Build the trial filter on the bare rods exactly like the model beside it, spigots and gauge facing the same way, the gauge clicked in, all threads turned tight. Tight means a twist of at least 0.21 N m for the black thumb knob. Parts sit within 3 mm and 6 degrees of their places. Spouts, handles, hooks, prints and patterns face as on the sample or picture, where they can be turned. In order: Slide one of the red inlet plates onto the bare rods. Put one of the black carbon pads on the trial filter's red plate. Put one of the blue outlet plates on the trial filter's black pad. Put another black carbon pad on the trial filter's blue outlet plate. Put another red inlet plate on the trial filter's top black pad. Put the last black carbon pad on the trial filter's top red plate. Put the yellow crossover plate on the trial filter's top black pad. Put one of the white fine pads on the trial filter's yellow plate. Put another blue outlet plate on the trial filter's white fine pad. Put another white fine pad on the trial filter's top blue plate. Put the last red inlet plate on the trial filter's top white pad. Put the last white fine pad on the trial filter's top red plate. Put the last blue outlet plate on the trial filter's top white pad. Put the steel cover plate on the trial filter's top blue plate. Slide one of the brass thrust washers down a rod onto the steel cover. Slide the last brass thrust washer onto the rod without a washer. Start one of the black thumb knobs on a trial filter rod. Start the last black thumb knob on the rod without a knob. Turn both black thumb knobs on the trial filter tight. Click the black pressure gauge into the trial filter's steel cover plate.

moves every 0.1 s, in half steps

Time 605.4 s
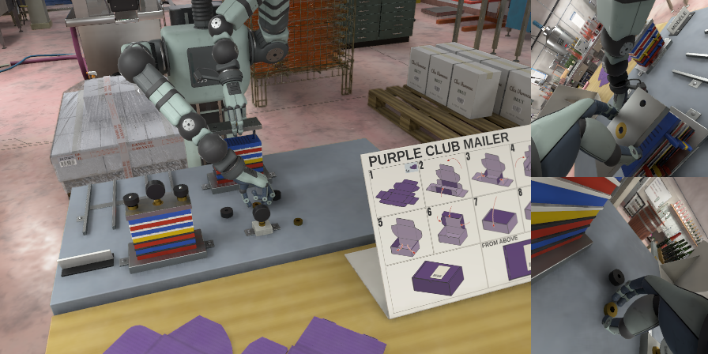C530 R486661494500600501599500514029t513519604i520561605m505561605r491534555e415575527 L472621530503600503476498597053t513492605i519425607m505426605r492463547e504527586

hold
R499500504
hold
hold
R499500502 L501506504
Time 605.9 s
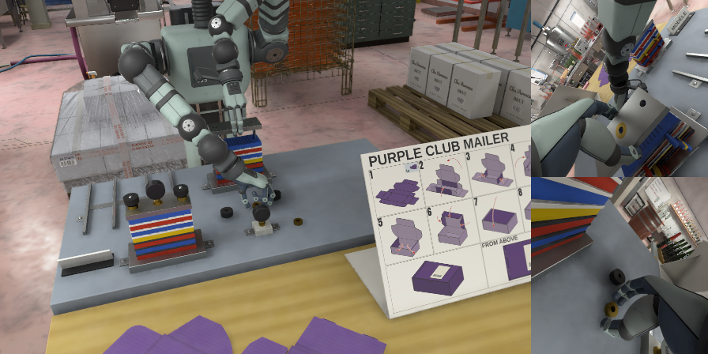C530 R486662494500600501599500514032t513517604i520562605m505562605r492534556e415575527 L472621530503600503476498597053t513492605i519425607m505426605r492463547e504527586

L501518504
L499522502
L499522502
L501522502
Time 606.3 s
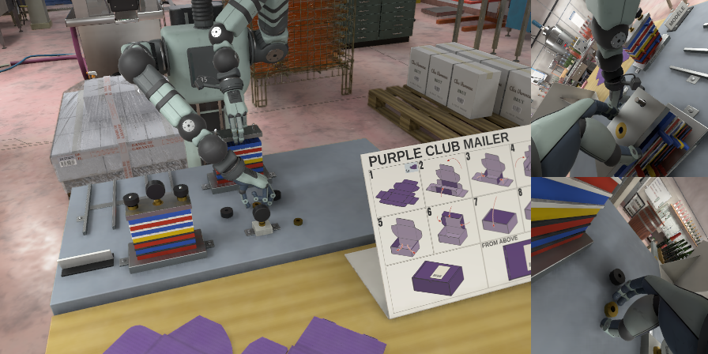C530 R486662494500600501599500514032t513517604i520562605m505561605r492534556e415575527 L472628530503600503476498597053t513492605i519425607m505426605r492463547e502530583

Rm501501500 L501518504
L499510504
Rt499500500 L499502502
hold
